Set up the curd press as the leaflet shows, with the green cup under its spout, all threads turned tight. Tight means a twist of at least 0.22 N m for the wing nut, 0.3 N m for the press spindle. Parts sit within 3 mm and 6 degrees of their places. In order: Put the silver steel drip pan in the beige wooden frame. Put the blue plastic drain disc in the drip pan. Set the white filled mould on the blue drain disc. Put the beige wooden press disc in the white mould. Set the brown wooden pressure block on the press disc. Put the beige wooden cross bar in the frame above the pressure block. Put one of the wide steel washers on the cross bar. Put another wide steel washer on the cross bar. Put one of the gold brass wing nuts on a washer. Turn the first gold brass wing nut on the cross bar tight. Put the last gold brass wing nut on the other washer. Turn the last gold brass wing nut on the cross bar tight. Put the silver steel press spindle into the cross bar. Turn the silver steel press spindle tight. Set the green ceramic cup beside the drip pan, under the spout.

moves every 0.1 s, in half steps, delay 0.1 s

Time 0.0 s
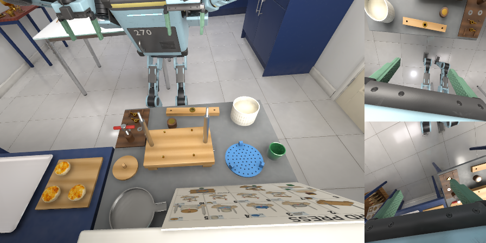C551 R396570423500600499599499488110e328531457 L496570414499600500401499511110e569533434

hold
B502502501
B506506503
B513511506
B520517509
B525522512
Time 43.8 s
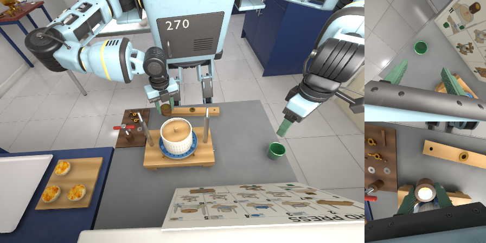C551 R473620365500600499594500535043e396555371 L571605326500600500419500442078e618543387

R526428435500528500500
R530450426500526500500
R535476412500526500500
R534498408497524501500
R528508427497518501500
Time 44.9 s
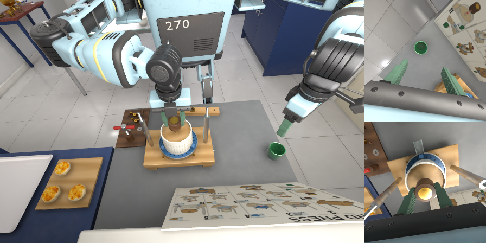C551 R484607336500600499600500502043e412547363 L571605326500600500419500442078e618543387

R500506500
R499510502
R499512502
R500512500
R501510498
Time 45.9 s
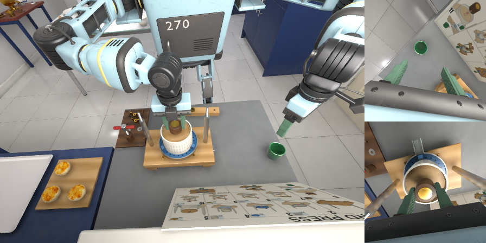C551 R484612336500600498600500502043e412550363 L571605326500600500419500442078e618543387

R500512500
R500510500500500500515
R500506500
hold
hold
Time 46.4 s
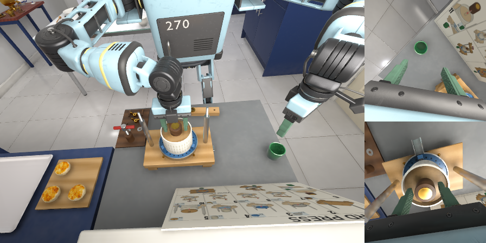C551 R484614336500600498600500502058e412551364 L571605326500600500419500442078e618543387

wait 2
R500478500
R501458503
R504454511500506500500
R509468524502514501500
R515490549502528501500
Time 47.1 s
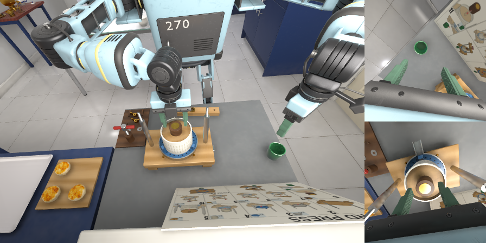C551 R484607337501600498600499500058e411548363 L571605326500600500419500442078e618543387

R522516575500544500500e505506498
R524536589500562500500 Le499492497
R525548592502574501500
R523558588502582501500
R523566584500584500500
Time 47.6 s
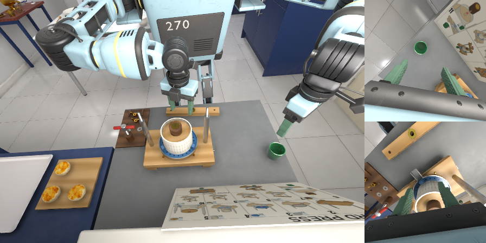C551 R490612356500600499589500455058e414551363 L571605326500600500419500442078e618542387

R524570580500586500500
R523572577500586500500 L500500500
R523572573500584500500
R522568570501580498500
R517554557501564498500
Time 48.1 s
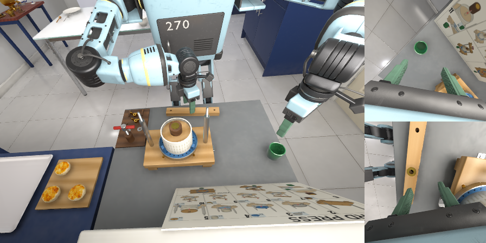C551 R496630376499600500537500407058e421570366 L571605326500600500419500442078e618542387

R513536539500544500500
R507518519500524500500
R502506505500508500500
R500500500
hold
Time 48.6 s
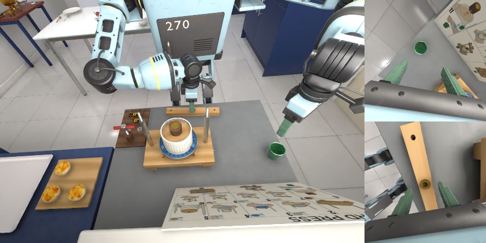C551 R500640387500600500494500400058e424580370 L571605326500600500419500442078e618542387

R500502500
R500514500
R500528500
R500542500
R500546500
R502532501
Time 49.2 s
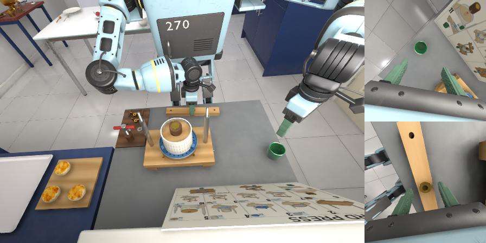C551 R500646387500600500494500400058e425583371 L571605326500600500419500442078e618542387

R500514500
R500504500
hold
hold
R501500498500500500460
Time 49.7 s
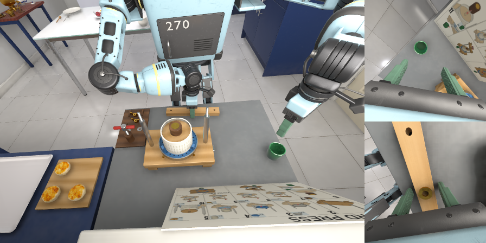C551 R500651387500600500494500400058e425585373 L571605326500600500419500442078e618542387

R501500498500500500460
R500498500500500500460
R500498500500500500460
hold
R500500500
hold
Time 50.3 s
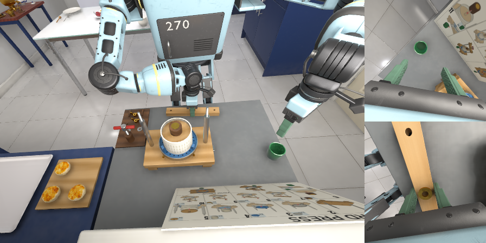C551 R500651387500600500494500400038e425585373 L571605326500600500419500442078e618542387

hold
R499476497
R498450490500498500500
R492428465500492500500
R487416443500486500500
R484408426500484500500
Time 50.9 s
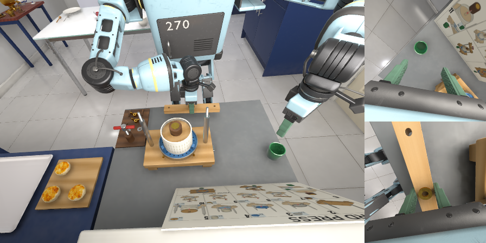C551 R499641384500600500497500400038e423580370 L571605326500600500419500442078e618542387

R480410420500486500500
R482408421500488500500
R479404426500492500500
R478400434e479432488
R477396441500504500500e482432491
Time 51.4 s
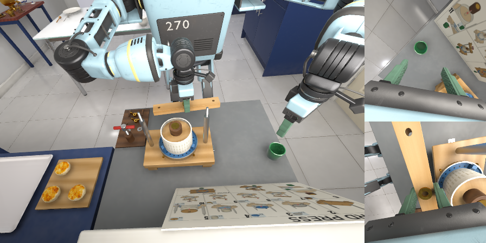C551 R494616363501600500509500400038e416562364 L571605326500600500419500442078e618542387

R476396442499508502500
R474400442499508502500
R475420435500506500500
R478444430498506499500
R481474436
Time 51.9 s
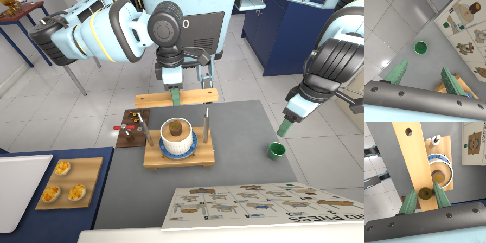C551 R486588345501600500504500400038e412546363 L571605326500600500419500442078e618542387

R488496450
R493504472
hold
hold
hold
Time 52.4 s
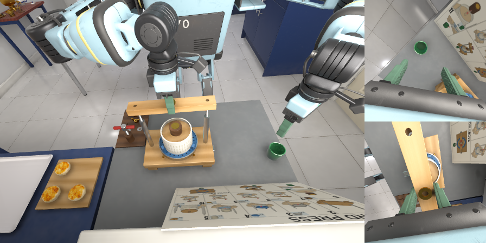C551 R484586336500600499502499400038e412544363 L571605325500600500419500442078e618542387

hold
R502502501
R502506501
R502510501
R501508498
R500504500
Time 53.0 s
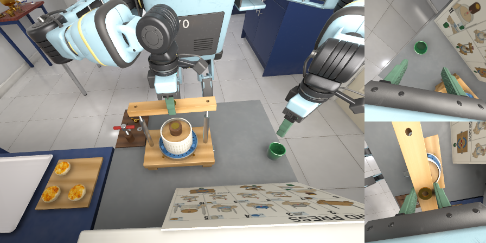C551 R484588336500600499502499400038e412545363 L571605326500600500419500442078e618542387

R501502503
hold
R499500502
R497500501
hold
